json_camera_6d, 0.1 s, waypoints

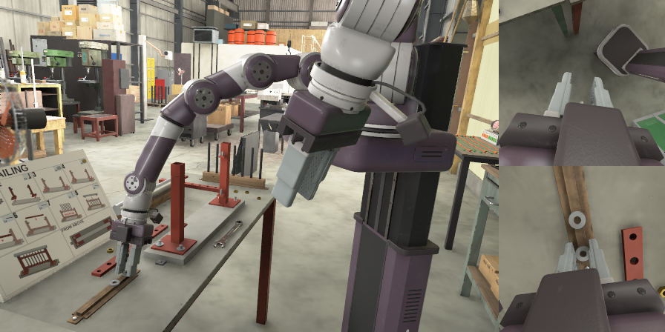R -316 266 934, -15 99 -3, -95 -13 28, 23. L 57 29 453, -29 83 47, 72 -14 68, 32. Base. Camera 527, 5 -97 -24
{"right": {"position": [-0.316, 0.266, 0.934], "rotation": [-0.271, -0.073, -0.960, -0.951, -0.134, 0.278], "gripper": 0.023}, "left": {"position": [0.057, 0.029, 0.453], "rotation": [-0.631, -0.538, 0.559, 0.719, -0.136, 0.681], "gripper": 0.032}, "base": [0.000, 0.000, 0.000]}

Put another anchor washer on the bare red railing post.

{"right": {"position": [-0.324, 0.182, 0.951], "rotation": [-0.273, -0.077, -0.959, -0.951, -0.126, 0.281], "gripper": 0.000}, "left": {"position": [0.056, 0.030, 0.452], "rotation": [-0.631, -0.538, 0.558, 0.719, -0.137, 0.681], "gripper": 0.032}, "base": [0.000, 0.001, 0.001]}
